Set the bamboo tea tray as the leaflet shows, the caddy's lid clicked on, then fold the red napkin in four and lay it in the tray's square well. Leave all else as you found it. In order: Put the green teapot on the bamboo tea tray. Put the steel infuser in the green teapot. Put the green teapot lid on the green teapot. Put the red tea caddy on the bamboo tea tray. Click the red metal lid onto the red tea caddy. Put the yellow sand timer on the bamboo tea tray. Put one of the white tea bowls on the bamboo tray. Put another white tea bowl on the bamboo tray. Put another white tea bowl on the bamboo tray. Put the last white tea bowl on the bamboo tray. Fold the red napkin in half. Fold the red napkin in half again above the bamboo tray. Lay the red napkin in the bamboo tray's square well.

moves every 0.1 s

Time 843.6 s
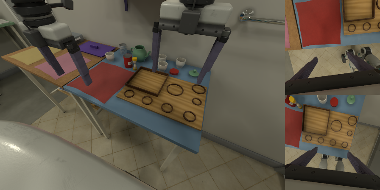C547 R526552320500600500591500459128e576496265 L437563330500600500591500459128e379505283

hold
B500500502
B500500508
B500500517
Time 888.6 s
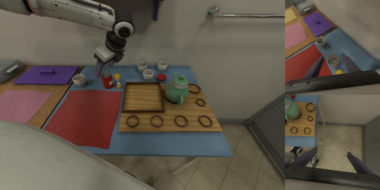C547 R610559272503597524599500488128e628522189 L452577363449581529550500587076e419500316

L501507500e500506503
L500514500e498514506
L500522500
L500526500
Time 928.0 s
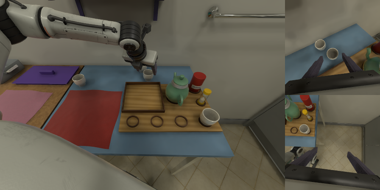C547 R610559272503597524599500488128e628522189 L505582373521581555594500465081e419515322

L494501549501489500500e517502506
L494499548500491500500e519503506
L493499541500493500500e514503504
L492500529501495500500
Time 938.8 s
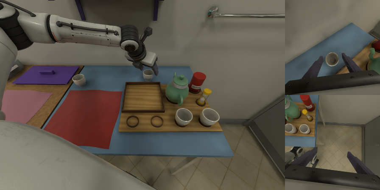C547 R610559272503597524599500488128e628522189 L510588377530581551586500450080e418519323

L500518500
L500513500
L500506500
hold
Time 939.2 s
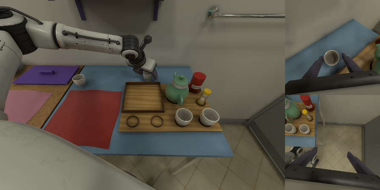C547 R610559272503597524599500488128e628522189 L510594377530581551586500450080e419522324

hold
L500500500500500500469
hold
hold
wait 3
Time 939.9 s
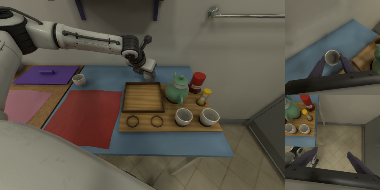C547 R610559272503597524599500488128e628522189 L510594377530581551586500450058e419522324

hold
hold
L500497499
L500491499500501500500
L501482494500505500500e495490496
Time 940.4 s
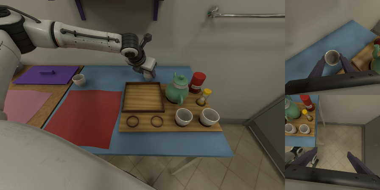C547 R610559272503597524599500488128e628522189 L510591376531581550586500448057e418521324

L503476485500510500500
L504476475500514500500
L504482467500517500500
L504488463500518500500
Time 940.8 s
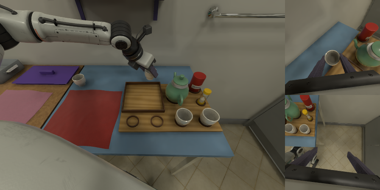C547 R610559272503597524599500488128e628522189 L511582364541581542572500430057e411518320

L505492463500517500500
L505495464500517500500e487498493
L504497465499518500500
L503498465499518500500
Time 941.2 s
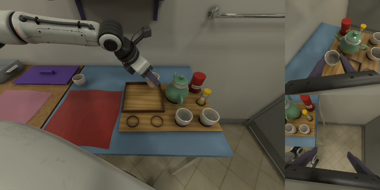C547 R610559272503597524599500488128e628522189 L513580348551581530550500413057e405518317

L504499465500518500500
L504500465500518500500
L503501465499517500500
L503503464499517500500e496502498
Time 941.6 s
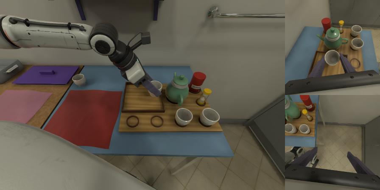C547 R610559272503597524599500488128e628522189 L515580332557581515525500403057e402520315

L503503463500518500500e496500498
L503504462500518500500
L503506461499518500500
L503508461499517500500
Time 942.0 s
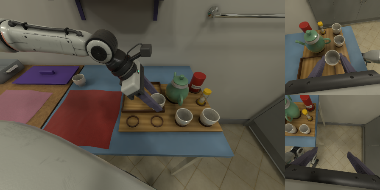C547 R610559272503597524599500488128e628522189 L516582315559581498497500400057e401521315

L502510462500515500500
L501512470500512500500
L501513484500507500500
L500510494499503500500
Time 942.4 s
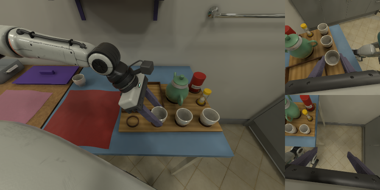C547 R610559272503597524599500488128e628522189 L517587304558581490482500402057e403523317

L500505498
hold
hold
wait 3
L499499501e499496499
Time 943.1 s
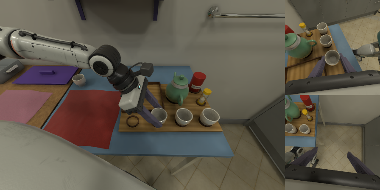C547 R610559272503597524599500488128e628522189 L517588304558581489482500402057e403524317

hold
L500500501
hold
hold
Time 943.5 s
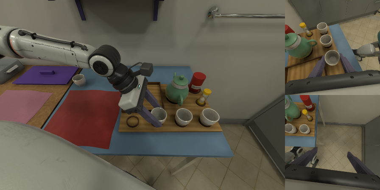C547 R610559272503597524599500488128e628522189 L516588304558581489482500402057e403523317

L500501501
L500503502
L500504502
L500505501
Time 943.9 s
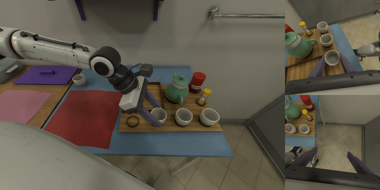C547 R610559272503597524599500488128e628522189 L516590305558581489482500402057e403524317

L500505500
L500504500
L500502500
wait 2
L500502500500500500523
hold
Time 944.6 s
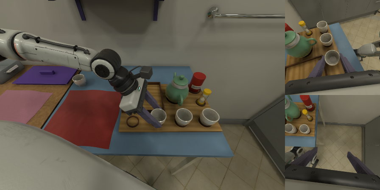C547 R610559272503597524599500488128e628522189 L517591305558580489482499402057e403524317

hold
hold
hold
L499500501501500500500
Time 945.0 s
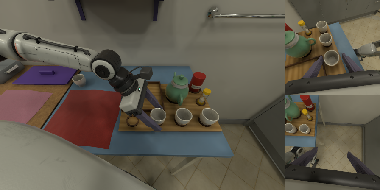C547 R610559272503597524599500488128e628522189 L516591305558581489482500402080e403525317

L498495501
L496486501
L485483503
L470487507500499500500
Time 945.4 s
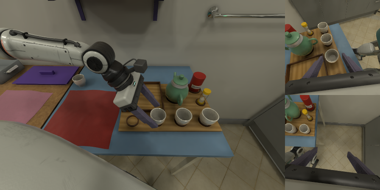C547 R610559272503597524599500488128e628522189 L511586306558581490482500402080e399524314

L459492511500498501500
L454497513500498501500
L453501515500498501500
L452502517500497502500
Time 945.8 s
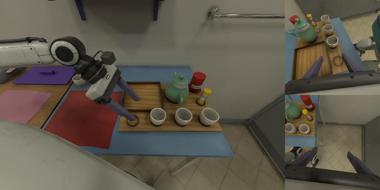C547 R610559272503597524599500488128e628522189 L491585313558581492486500401080e381530299

L453502519500496503500
L454502520500495503500
L454502522500494503500
L454502524500494504500
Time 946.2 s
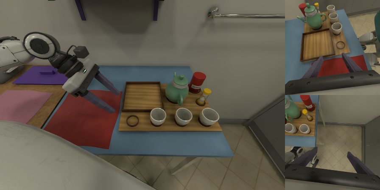C547 R610559272503597524599500488128e628522189 L470585322555583497494500400080e372536283

L456501526500493504500e494510481
L457501528500493504500e495508486
L457499530500492505500e497505491
L458499531500491505500e499503496
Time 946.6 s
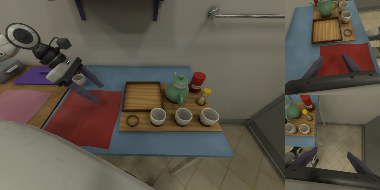C547 R610559272503597524599500488128e628522189 L451585334550586503506500400080e369539276

L460498532500491505500
L461497534500491505500
L463497535499490505500
L464497536499490505500
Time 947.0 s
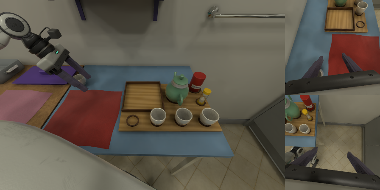C547 R610559272503597524599500488128e628522189 L433584349544590508520499402080e370538277

L465497536500491505500
L465499535500491505500
L470500530500492504500
L477502520499495503500
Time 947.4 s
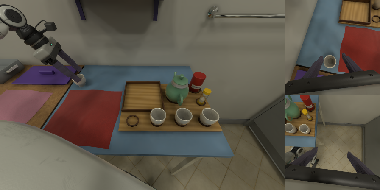C547 R610559272503597524599500488128e628522189 L419583363537592512532499405080e372535284

L485502512500497502500
hold
hold
hold
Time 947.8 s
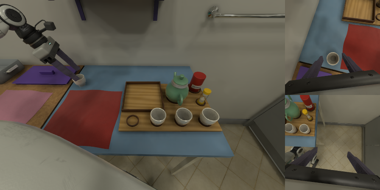C547 R610559272503597524599500488128e628522189 L416584365536592513534500406080e373535285

L500500500
L500503500
L500509500
L500515500
L500520500
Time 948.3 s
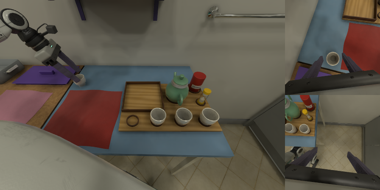C547 R610559272503597524599500488128e628522189 L416587365536593513534500406080e373535285

L500520500
L500515500
L500509500
L500504499
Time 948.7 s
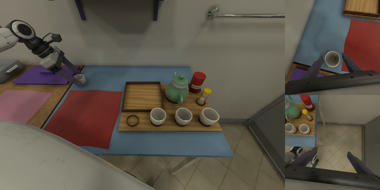C547 R610559272503597524599500488128e628522189 L416594365536592513533500406080e372536284

hold
hold
hold
L500500500500499500469
hold
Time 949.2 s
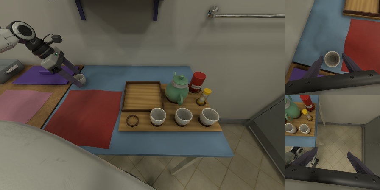C547 R610559272503597524599500488128e628522189 L416594365536592513534500406080e372536284

hold
hold
hold
hold
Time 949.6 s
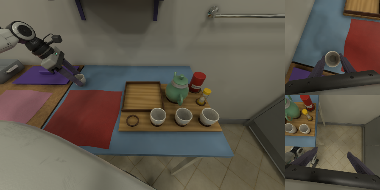C547 R610559272503597524599500488128e628522189 L416594365536592513534500406057e372536284

hold
hold
L500497500500501500500
L501491499500501500490
L507486493500502500500
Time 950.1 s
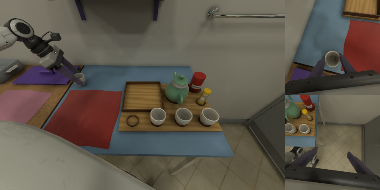C547 R610559272503597524599500488128e628522189 L418591364536593512532500405057e372536283

L515486481500505501500
L524488472500508500500
L531491466499511499500
Re500499500 L535493464499512499500e498505495
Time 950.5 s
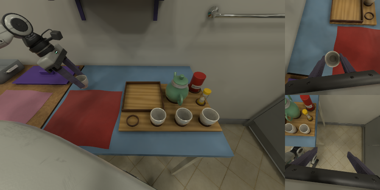C547 R610559272503597524599500488128e628522189 L429587352537593508520500402057e371536280

L537494464500513500500
L538495465500514500500
L538496465499514499500
L539495467499514499500
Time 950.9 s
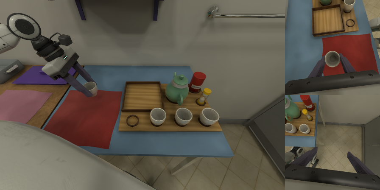C547 R610559272503597524599500488128e628522189 L445585336537593500500501400057e371537280

L539495468499515499500
L540496468499515499500
L540496469500515499500
L541496470500515500500
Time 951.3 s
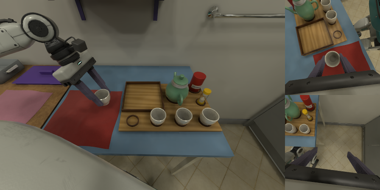C547 R610559272503597524599500488128e628522189 L463583322537593492476501403057e374534288

L542497470500514500500
L541499471500513499500e521484528
L541500473499513499500e524482530
L539503476499511499500e528485530
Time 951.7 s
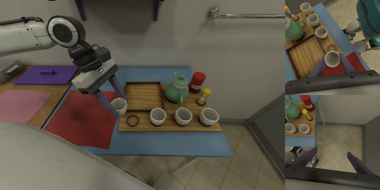C547 R610559272503597524599500488128e628522189 L482583309534593484457500410057e384527302

L535509479500509499500e528488526
L525512486500507499500e521495519
L512513494
L503511500500501499500
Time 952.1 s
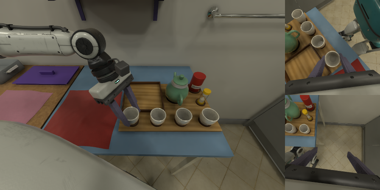C547 R610559272503597524599500488128e628522189 L491589304533592481449500414057e394524311

hold
L500501500
hold
hold
